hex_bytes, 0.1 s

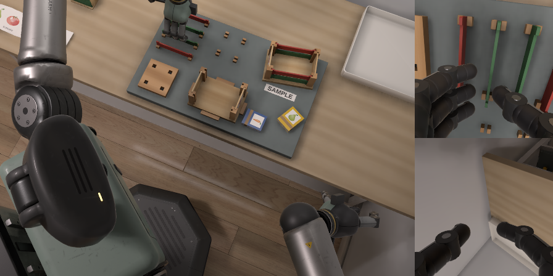R 364 999 112, 76 62 20, -64 68 35, 27, tips 0 -23 145, 23 102 129, 0 21 146, -23 102 129. L -86 1133 683, -3 99 -10, 36 11 93, 16, tips 0 18 144, 23 -16 146, 0 -16 147, -23 -16 147. Base. Camera 1235, 0 96 29, 100 0 0

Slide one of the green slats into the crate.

800800800800800800C9980080080080080080080080080080080080080E80D818800800800DE9800800800800800800800800800800800800800800800
